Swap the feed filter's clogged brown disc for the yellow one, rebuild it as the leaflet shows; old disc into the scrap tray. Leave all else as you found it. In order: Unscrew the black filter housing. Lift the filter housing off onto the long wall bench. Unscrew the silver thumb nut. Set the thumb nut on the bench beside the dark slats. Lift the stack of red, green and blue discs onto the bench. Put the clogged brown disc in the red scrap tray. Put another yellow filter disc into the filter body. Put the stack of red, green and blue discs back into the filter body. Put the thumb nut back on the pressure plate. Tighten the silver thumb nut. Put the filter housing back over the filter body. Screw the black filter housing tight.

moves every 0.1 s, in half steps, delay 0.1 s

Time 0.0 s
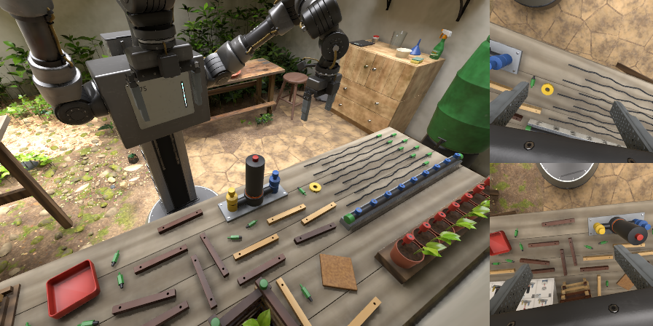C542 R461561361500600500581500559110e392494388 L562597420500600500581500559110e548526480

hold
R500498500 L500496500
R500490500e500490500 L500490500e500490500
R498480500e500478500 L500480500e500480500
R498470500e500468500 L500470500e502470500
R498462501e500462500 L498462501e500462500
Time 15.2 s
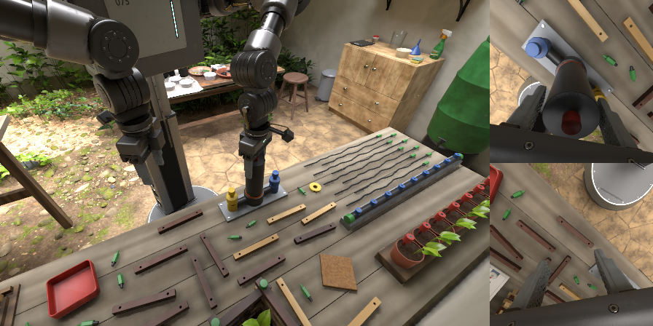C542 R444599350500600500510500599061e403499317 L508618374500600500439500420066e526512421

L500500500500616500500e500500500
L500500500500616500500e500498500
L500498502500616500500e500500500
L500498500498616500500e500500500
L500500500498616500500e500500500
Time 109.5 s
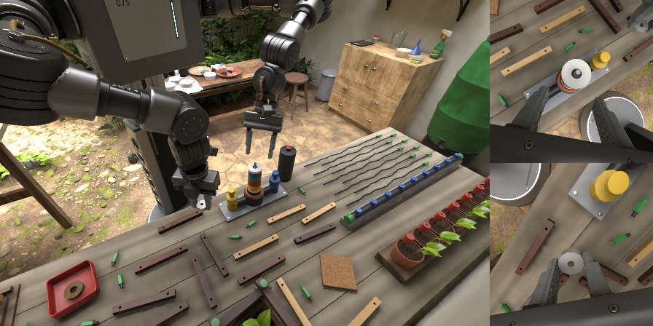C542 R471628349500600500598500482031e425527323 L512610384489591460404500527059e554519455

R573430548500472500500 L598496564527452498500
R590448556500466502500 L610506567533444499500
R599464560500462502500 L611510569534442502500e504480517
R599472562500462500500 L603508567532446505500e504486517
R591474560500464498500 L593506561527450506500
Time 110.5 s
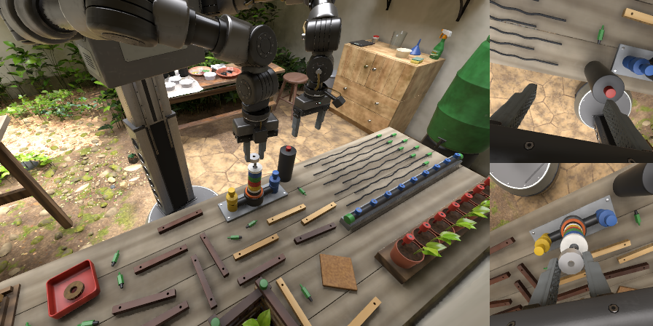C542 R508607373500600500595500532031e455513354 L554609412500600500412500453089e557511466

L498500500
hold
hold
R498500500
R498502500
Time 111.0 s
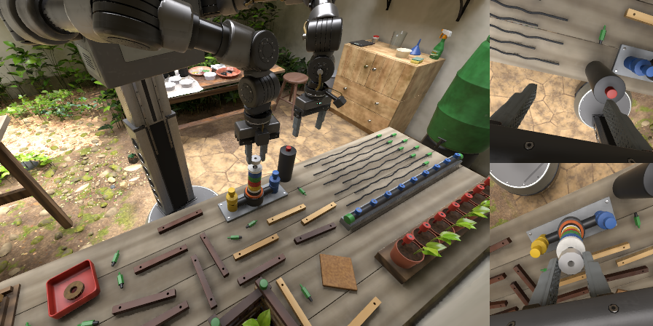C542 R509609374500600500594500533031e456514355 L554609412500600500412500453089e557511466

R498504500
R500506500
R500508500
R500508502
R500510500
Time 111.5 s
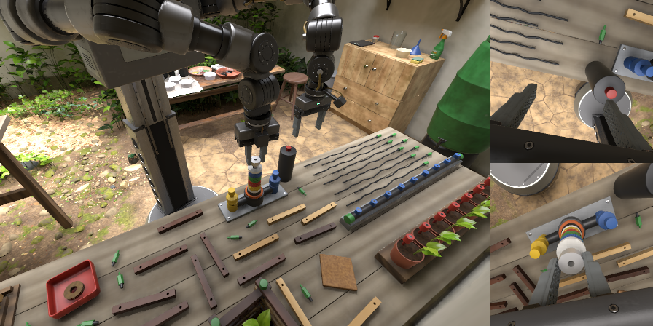C542 R509610373500600500594500533031e456515355 L554609412500600500412500453089e557511466

R500510500
R500510500
R500508500
R498506500
hold
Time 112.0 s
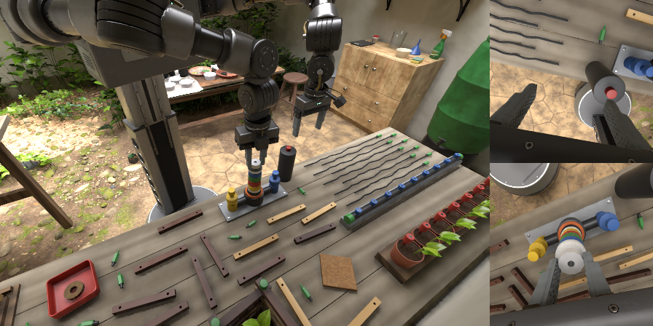C542 R509613374500600500594500533031e456517355 L554609412500600500412500453089e557511466

hold
R498502500500500500492
R498504500500508500500
R498504500500550500500
R498504500500594500500
R496504499500616500500
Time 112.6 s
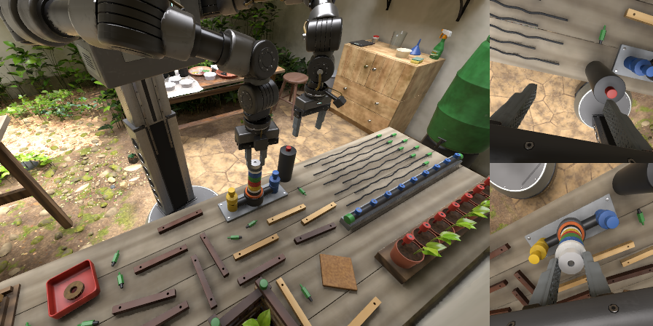C542 R509613374500600500598500519031e456518354 L554609412500600500412500453089e557511466

R496504499500620500500e497512493
R496504501500620500500e499506498
R498504501500622500500e500504498
R498504501500620500500e500504498
R498504501500622500500e500502502
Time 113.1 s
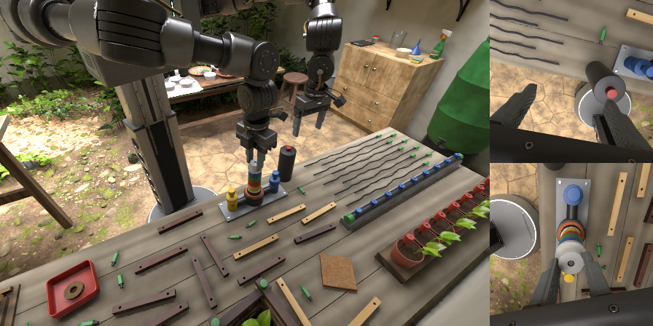C542 R508613374500600500562500421031e455522353 L554609412500600500412500453089e557511466

R498504501500620500500e500504498
R498504501500620500500e500502500
R500504502500620500500e502502500
R500504502500620500500e503498503
R500504502502620500500e500504502
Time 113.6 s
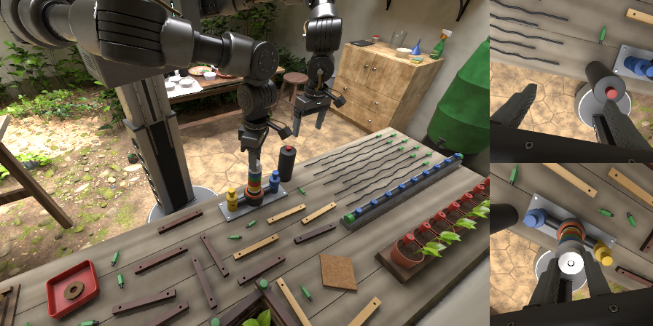C542 R508613374500600500457500410031e455522353 L554609412500600500412500453089e557511466

R500504502502622500500e500504502
R500504502500620500500e501502504
R500504500500622500500e501502502
R500504500500620500500e501502504
R500504500500622500500e502504500
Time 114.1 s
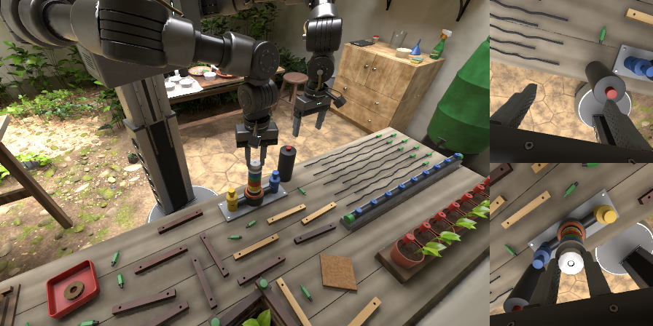C542 R509613375500600500400500499031e456522354 L554609412500600500412500453089e557511466

R500504500502620500500e500504502
R500504498502618500500e500502502
R500504498500618500500e501500502
R500504498500620500500e500506500
R499504498500622500500e498504500
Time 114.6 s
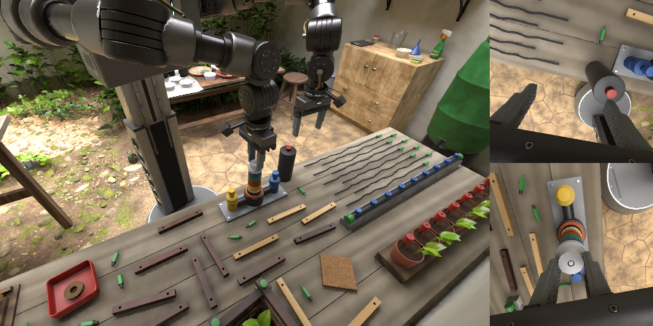C542 R509613374500600500454500589031e456522354 L554609412500600500412500453089e557511466

R499504498500612500500
R499504498500572500500
R498504500500528500514
R498504500500506500509
hold
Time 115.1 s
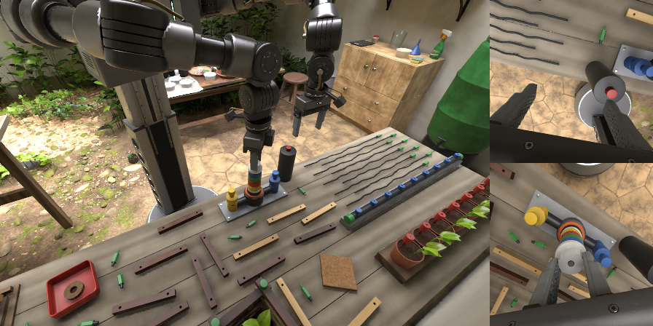C542 R509613374500600500529500596031e456524354 L554609412500600500412500453089e557511466

hold
R500500500500490500500
R500498500500450500500
R500498500500406500500e504470509
R500500502500386500500
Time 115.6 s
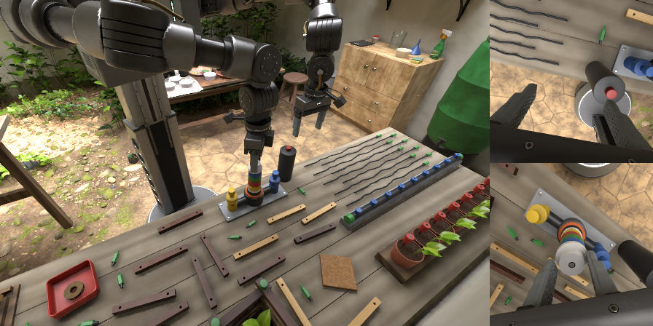C542 R509614374500600500514500599040e456523354 L554609412500600500412500453089e557511466

R500498500500380500500
R500498500500380500500
R500500500500382500500e505468514
R500500500500382500500e504480509
R500498500500382500500e500496500
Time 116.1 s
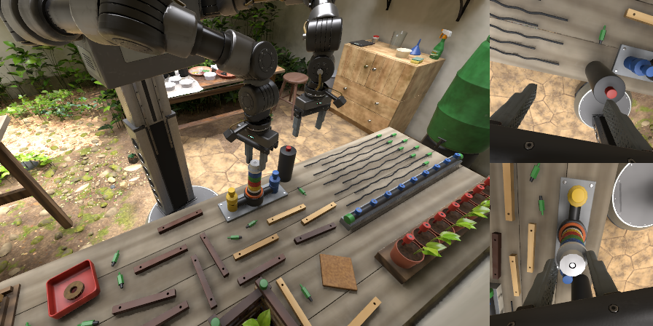C542 R509614374500600500418500558040e457515357 L554609412500600500412500453089e557511466

R498500501500382500500e499500498
R498500500500382500500e499498498
R499500498500382500500e500498500
R500500500500380500500e500500500
R500498502500380500500e500500500
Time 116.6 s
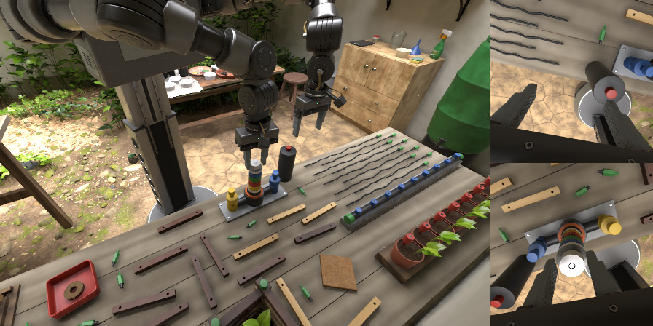C542 R509614374500600500412500453040e457514357 L554609412500600500412500453089e557511466

R500498502500382500500e500498500
R498500500500380500500e500498500
R498500500500380500500e500502500
R500500500500380500500e499502498
R500500500500382500500e499500498
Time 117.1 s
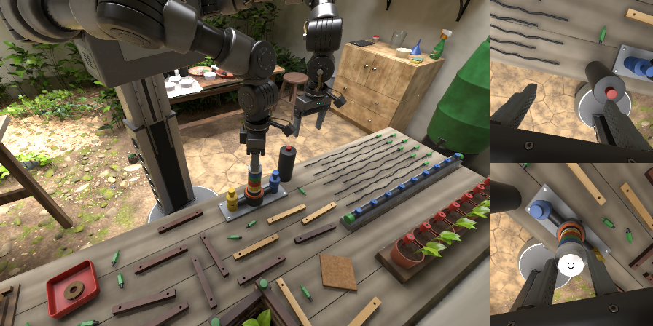C542 R509614374500600500504500400040e457514357 L554609412500600500412500453089e557511466

R500500500500382500500e499500498
R498500500500382500500e500498500
R498498500500382500500e500498500
R500498500500382500500e500500500
R500500502500380500500
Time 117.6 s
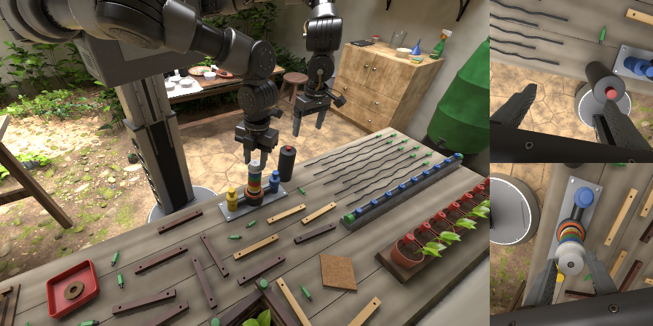C542 R508614374500600500591500459040e457513357 L554609412500600500412500453089e557511466

R500500500500388500492
R500498500500430500500
R500500502500474500500
R500500500500496500492
hold
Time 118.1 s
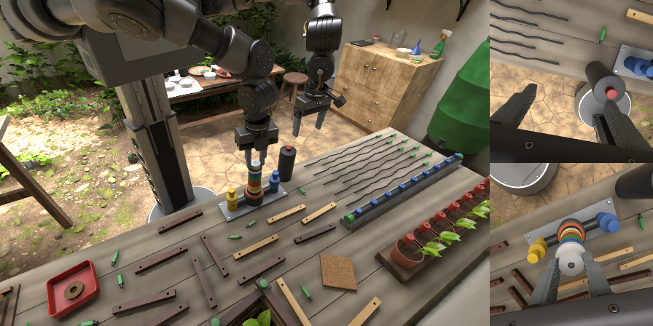C542 R508614374500600500594500533032e457510359 L554609412500600500412500453089e557511466

hold
R500500498500508500500
R500500498500550500492
R500500500500594500500
R500500500500616500500
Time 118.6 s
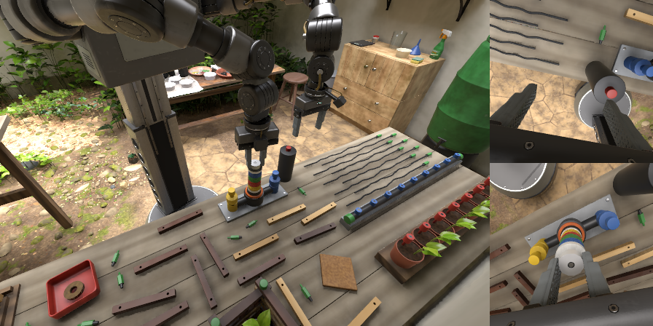C542 R508614374500600500598500519029e457511358 L554609412500600500412500453089e557511466

R500500500500620500500
R500500500500620500500
R500500500500620500500
R500500500500618500500
R500500500500618500500e500518492
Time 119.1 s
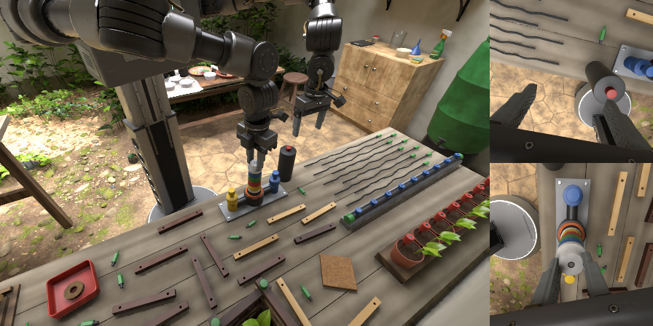C542 R508614374500600500561500421029e456520354 L554609412500600500412500453089e557511466

R500500500500620500500e500502498
R500500500500620500500e500500498
R500500498500620500500e501502496
R500500498500618500500e500500498
R500500498500618500500e500500500
